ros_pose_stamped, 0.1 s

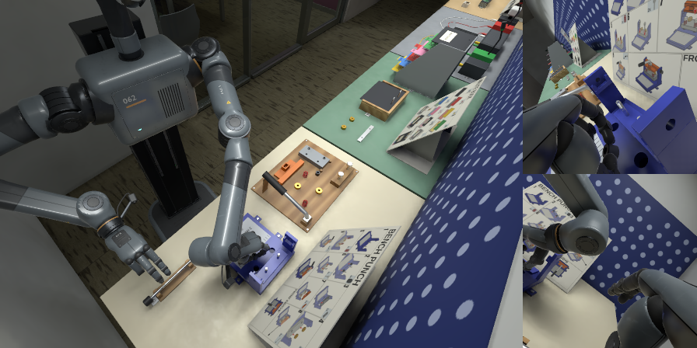R 479 -244 139, 49 8 -87, 86 13 50, 96, tips 17 -13 122, 29 106 123, 6 107 125, -13 40 67. L 609 8 42, 9 14 -99, -7 -99 -14, 4, tips 17 -31 107, 25 -59 109, 6 -44 68, -13 -42 61. Base. Camera 821 -183 874, -44 40 -80, 64 77 4
right_pose: {position: {x: 0.4795, y: -0.2444, z: 0.1394}, orientation: {x: 0.631, y: 0.732, z: 0.195, w: 0.166}}
right_gripper: {position: 0.0960}
right_thumb: {thumb_x: 0.0168, thumb_y: -0.0130, thumb_z: 0.1218}
right_index: {index_x: 0.0291, index_y: 0.1060, index_z: 0.1235}
right_middle: {middle_x: 0.0056, middle_y: 0.1070, middle_z: 0.1246}
right_ring: {ring_x: -0.0131, ring_y: 0.0400, ring_z: 0.0669}
left_pose: {position: {x: 0.6093, y: 0.0079, z: 0.0418}, orientation: {x: -0.996, y: 0.038, z: -0.045, w: 0.071}}
left_gripper: {position: 0.0042}
left_thumb: {thumb_x: 0.0173, thumb_y: -0.0307, thumb_z: 0.1072}
left_index: {index_x: 0.0250, index_y: -0.0587, index_z: 0.1092}
left_middle: {middle_x: 0.0056, middle_y: -0.0441, middle_z: 0.0679}
left_ring: {ring_x: -0.0134, ring_y: -0.0416, ring_z: 0.0607}
base: {forward: 0.0000, left: 0.0000, turn_left: 0.000}

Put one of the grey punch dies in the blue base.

right_pose: {position: {x: 0.4793, y: -0.2446, z: 0.1394}, orientation: {x: 0.631, y: 0.732, z: 0.195, w: 0.166}}
right_thumb: {thumb_x: 0.0168, thumb_y: -0.0127, thumb_z: 0.1219}
right_index: {index_x: 0.0291, index_y: 0.1059, index_z: 0.1235}
right_ring: {ring_x: -0.0130, ring_y: 0.0401, ring_z: 0.0672}
left_pose: {position: {x: 0.6017, y: 0.0131, z: 0.0407}, orientation: {x: -0.991, y: 0.094, z: 0.002, w: 0.090}}
left_gripper: {position: 0.0006}
left_thumb: {thumb_x: 0.0178, thumb_y: -0.0330, thumb_z: 0.1066}
left_index: {index_x: 0.0252, index_y: -0.0559, index_z: 0.1073}
left_middle: {middle_x: 0.0056, middle_y: -0.0440, middle_z: 0.0675}
left_ring: {ring_x: -0.0133, ring_y: -0.0416, ring_z: 0.0608}
